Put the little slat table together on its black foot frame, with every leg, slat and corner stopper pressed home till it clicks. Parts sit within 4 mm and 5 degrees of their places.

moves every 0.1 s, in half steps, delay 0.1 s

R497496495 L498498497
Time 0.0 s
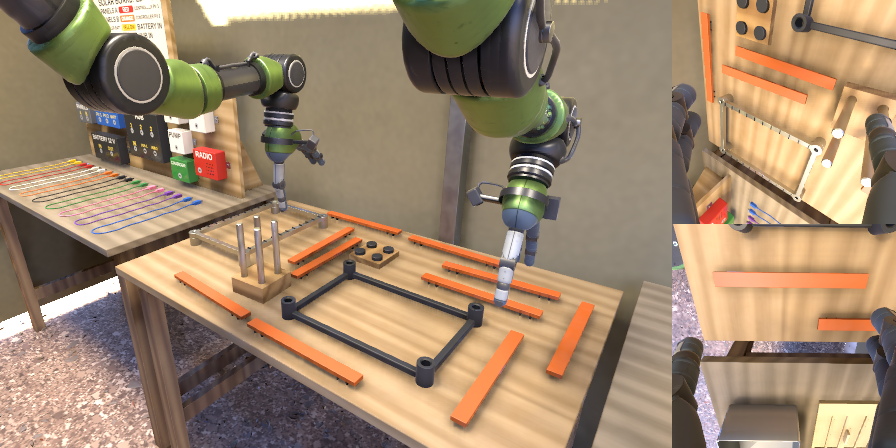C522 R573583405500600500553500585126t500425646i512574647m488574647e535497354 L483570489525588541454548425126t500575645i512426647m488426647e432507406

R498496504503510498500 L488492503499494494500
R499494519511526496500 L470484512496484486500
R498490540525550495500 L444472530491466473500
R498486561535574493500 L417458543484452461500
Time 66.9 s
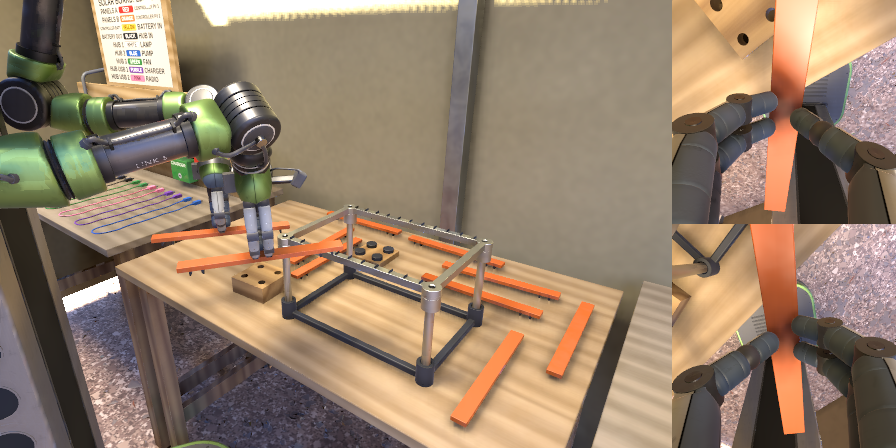C522 R472576425503600500536499407010t500487644i512514646m488514646e407528362 L446581464500600502539502408010t500514644i512486646m488486646e354525482

R500486532499454505500 L524452474495460499500
R500494516
hold
hold
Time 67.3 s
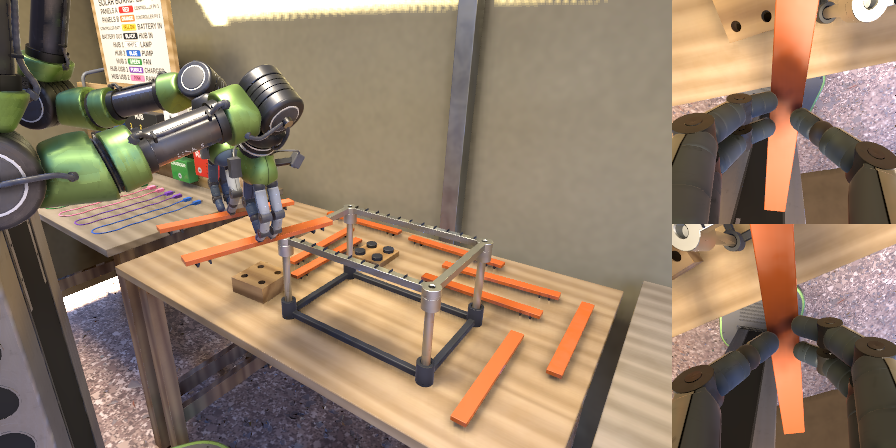C522 R472573430501600500559499419010t500487644i512514646m488514646e413530365 L450573460500600499558500419010t500514644i512486646m488486646e355525484

hold
hold
hold
B506497504
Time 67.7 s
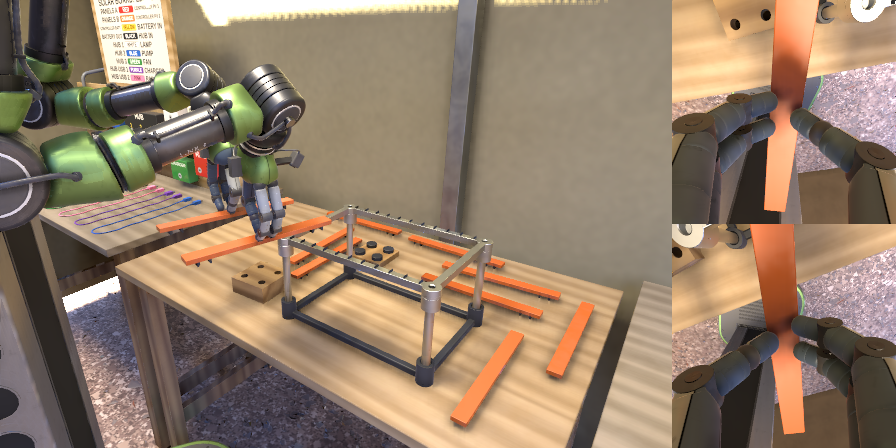C522 R472573430500600500559500420010t500487644i512514646m488514646e413530366 L450573459500600499559499419010t500514644i512486646m488486646e354525484

B516491512
B529485520
B540480528
B549476534
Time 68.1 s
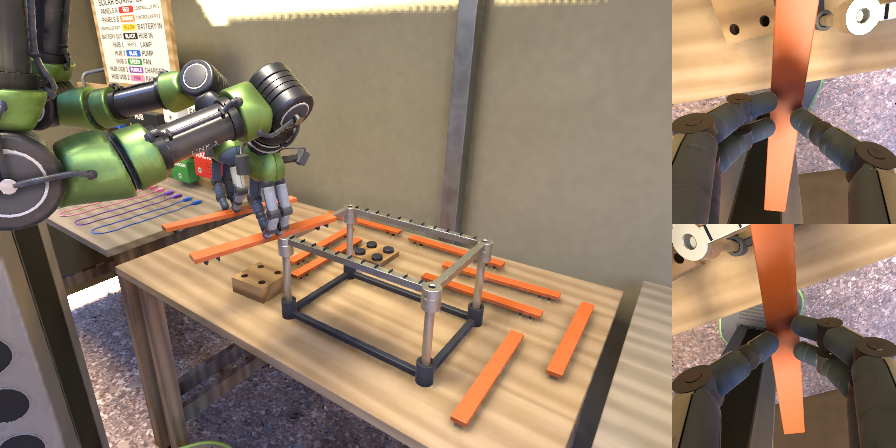C522 R478573432501600500562499422010t500487644i512514646m488514646e428530366 L456573461501600499562499421010t500514644i512486646m488486646e363525481

B555473538
B559471541
B561471541
B560472538
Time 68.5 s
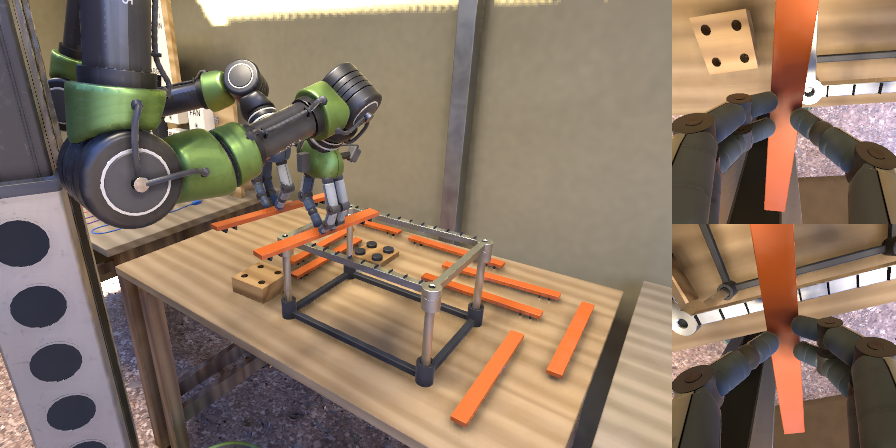C522 R505574440500600500571500430010t500487644i512514646m488514646e460530368 L479573465500600500570500429010t500514644i512486646m488486646e382525475

L490498506 B554475537
B546478534
B536482527
B525486519
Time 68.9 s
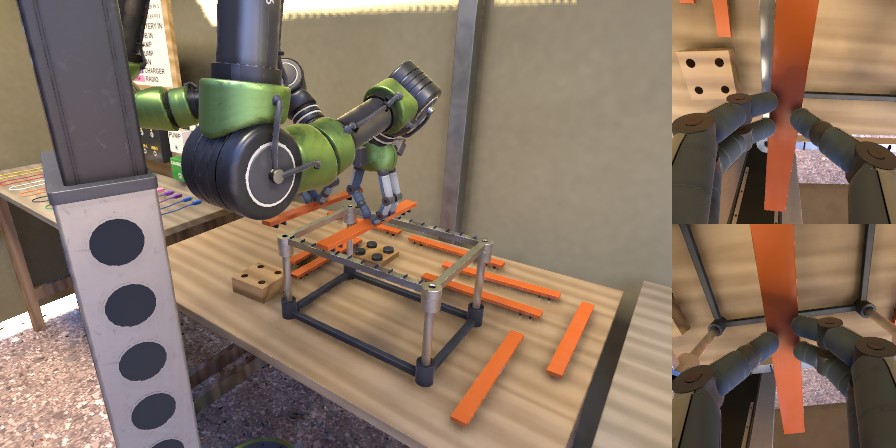C522 R525574451500600500578500437010t500487644i512514646m488514646e486530373 L497573474500600499577499436010t500514644i512486646m488486646e399525473

B513492510
hold
hold
hold
